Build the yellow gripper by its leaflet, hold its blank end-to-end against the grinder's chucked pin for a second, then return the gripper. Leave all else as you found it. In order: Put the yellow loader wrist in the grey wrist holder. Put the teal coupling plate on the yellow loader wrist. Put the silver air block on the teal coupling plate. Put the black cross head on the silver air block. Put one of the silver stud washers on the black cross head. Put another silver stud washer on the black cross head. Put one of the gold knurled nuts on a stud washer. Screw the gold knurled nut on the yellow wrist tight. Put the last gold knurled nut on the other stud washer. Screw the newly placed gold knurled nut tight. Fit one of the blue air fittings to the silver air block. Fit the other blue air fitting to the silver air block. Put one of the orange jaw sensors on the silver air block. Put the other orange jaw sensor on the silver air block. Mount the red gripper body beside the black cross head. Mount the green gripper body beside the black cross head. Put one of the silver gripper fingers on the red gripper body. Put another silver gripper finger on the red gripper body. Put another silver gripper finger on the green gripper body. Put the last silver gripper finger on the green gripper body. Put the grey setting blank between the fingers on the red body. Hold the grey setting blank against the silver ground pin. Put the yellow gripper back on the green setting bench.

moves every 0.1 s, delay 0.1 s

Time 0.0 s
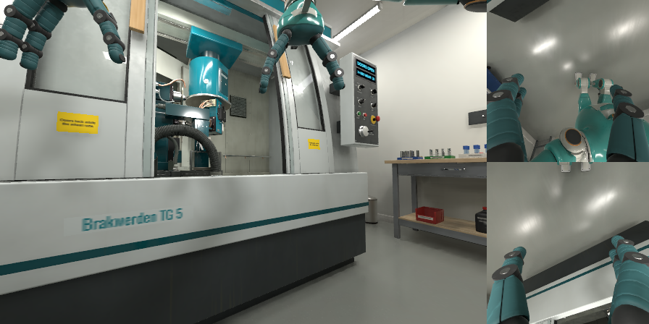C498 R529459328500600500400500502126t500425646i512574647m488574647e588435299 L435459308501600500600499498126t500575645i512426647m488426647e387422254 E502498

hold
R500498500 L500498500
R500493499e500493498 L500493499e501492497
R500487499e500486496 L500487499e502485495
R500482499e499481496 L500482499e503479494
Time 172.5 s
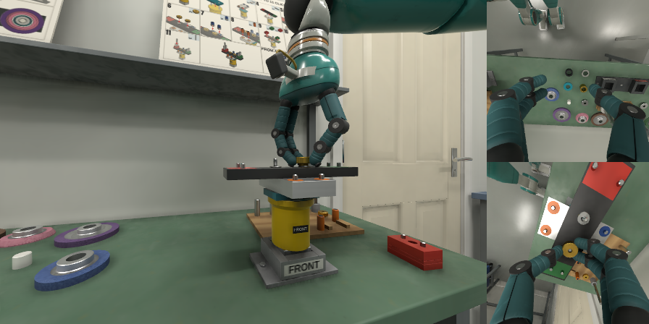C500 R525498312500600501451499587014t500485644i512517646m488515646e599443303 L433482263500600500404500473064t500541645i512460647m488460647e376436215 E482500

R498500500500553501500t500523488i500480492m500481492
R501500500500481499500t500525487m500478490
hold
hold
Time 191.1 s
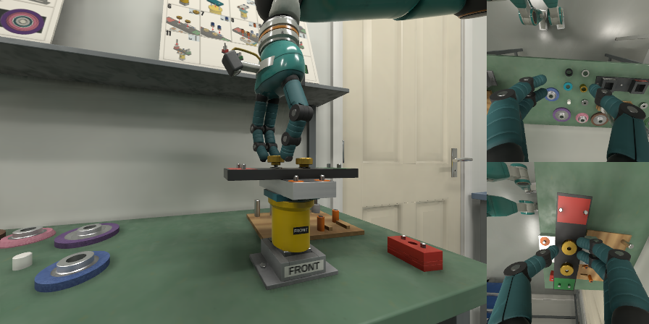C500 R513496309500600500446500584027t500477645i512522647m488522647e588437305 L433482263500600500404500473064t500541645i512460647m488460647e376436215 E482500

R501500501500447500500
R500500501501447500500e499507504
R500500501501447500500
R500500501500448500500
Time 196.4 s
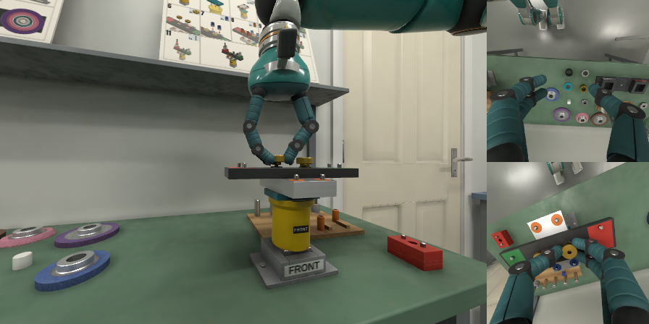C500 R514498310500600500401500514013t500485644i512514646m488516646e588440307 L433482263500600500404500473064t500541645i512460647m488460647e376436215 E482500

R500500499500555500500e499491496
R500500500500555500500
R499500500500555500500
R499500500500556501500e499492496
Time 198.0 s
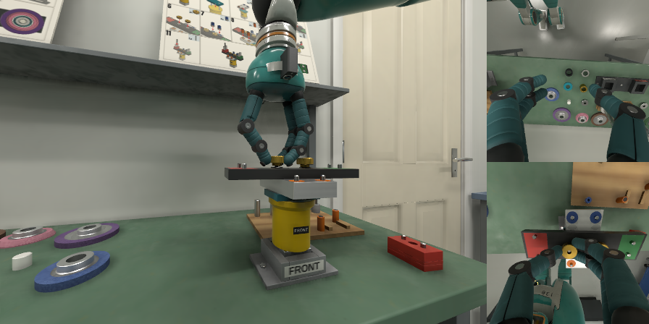C500 R512498310500600500596500529013t500484644i512514646m488516646e586430302 L433482263500600500404500473064t500541645i512460647m488460647e376436215 E482500

R500496500t500503499i500498499m500497499
R500495499500491500500t500499500i500501500m500501500
R500495499500471500500t500498500i500502500m500502500
R500497499500453500500t500497499i500502499m500503499e502505502
R501499499500446500500t500498499i500503499m500504499
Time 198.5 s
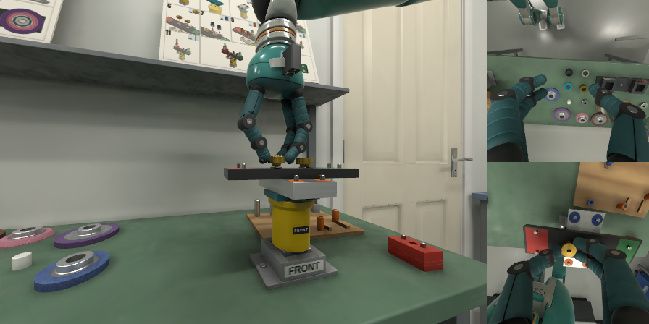C500 R512497310500600500588500547019t500481645i512517647m488517646e586430302 L433482262500600500404500473064t500541645i512460647m488460647e376436215 E482500

R501500499500445500500t500498500m500503500
R501500500500445500500t500499500e502507504
R501501500500445500500i500503501
R501500500500444500500t500498501m500501501
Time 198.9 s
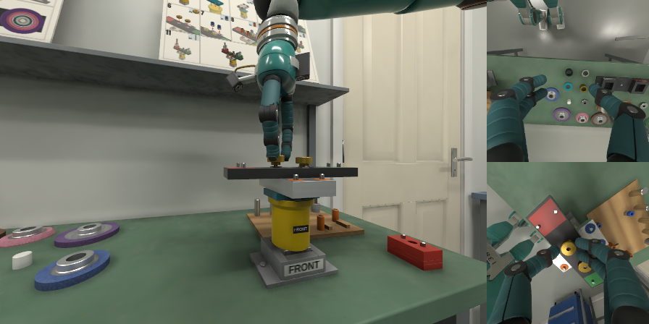C500 R513496309500600500527500596024t500479645i512519646m488521646e587433304 L433482263500600500404500473064t500541645i512460647m488460647e376436215 E482500

R502501500500444499500
R501500500501445500500m500501500e500505502
R501500500501445500500i500501500
R501499500500445500500
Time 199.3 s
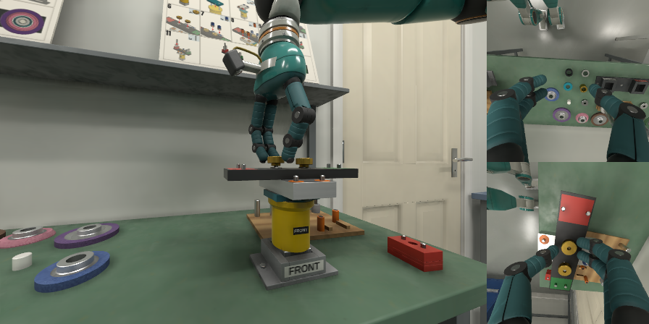C500 R513497309500600500447500585027t500477645i512521647m488522647e588437306 L433482263500600500404500473064t500541645i512460647m488460647e376436215 E482500

R501500501500445499500
R500501502500445499500e500505503
R500501501500445500500
R500500501500445500500
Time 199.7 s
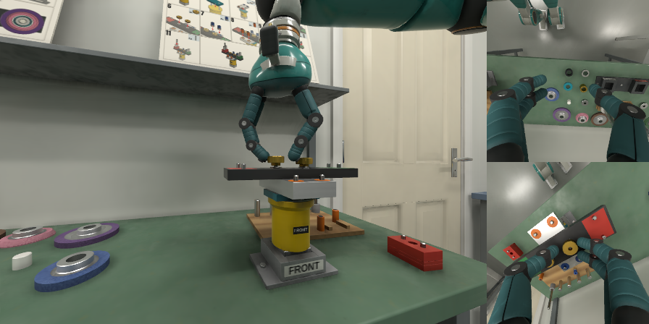C500 R514497310500600500402500519028t500477646i512522647m488522646e588440307 L433482263500600500404500473064t500541645i512460647m488460647e376436215 E482500

R500500501501445500500
R499500501501444500500e499506503
R499500501500444499500
R499500501500445499500
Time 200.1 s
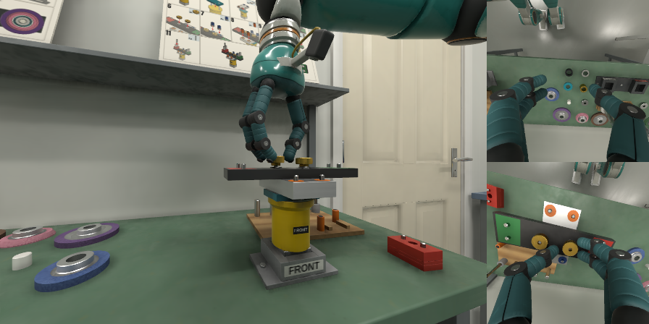C500 R514497310500600501419500441028t500477646i512522647m488522646e588444309 L433482263500600500404500473064t500541645i512460647m488460647e376436215 E482500

R499500501500445500500e499506503
R499500500501445500500
R499500500501445500500
R499501500500445500500
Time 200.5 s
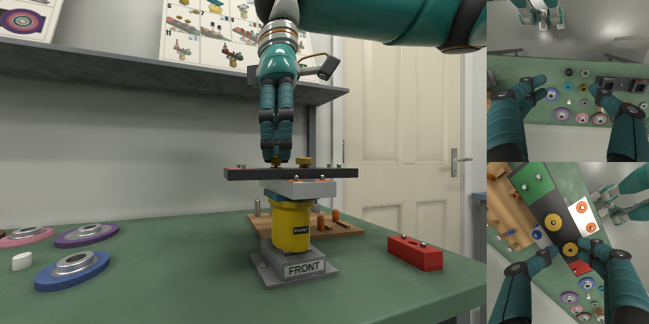C500 R513497310500600501498501400028t500477646i512522647m488522646e587448311 L433482263500600500404500473064t500541645i512460647m488460647e376436215 E482500

R499501500500444500500e498507503
R498502499500444500500
R499502499501445500500
R500503499501445500500e498508503
